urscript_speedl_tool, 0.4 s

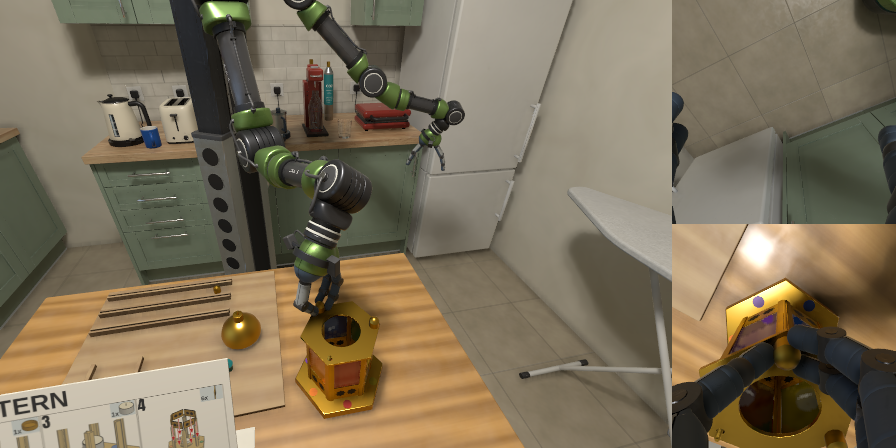R -28 463 430, 1 100 1, 63 -1 78, 9, tips 0 -14 144, 12 11 145, -12 12 146. L 395 531 1305, 0 100 0, -95 0 31, 126, tips 0 75 145, 12 -74 147, -12 -74 147. Base. Camera 1484, 1 54 84, 100 -1 0

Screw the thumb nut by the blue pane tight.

speedl(in_tool([0.003, -0.001, 0.002, -0.01, 0.00, 1.00]), a=5) # right
rq_move(239) # right
set_thumb([0.000, -0.025, 0.009]) # right
set_index([0.000, 0.014, 0.004]) # right
set_middle([0.000, 0.020, 0.006]) # right
speedl(in_tool([0.000, 0.000, 0.000, 0.00, 0.00, 0.00]), a=5) # left
rq_move(0) # left
set_thumb([0.000, 0.000, 0.000]) # left
set_index([0.000, 0.000, 0.000]) # left
set_middle([0.000, 0.000, 0.000]) # left
set_base([0.000, 0.000, 0.000])
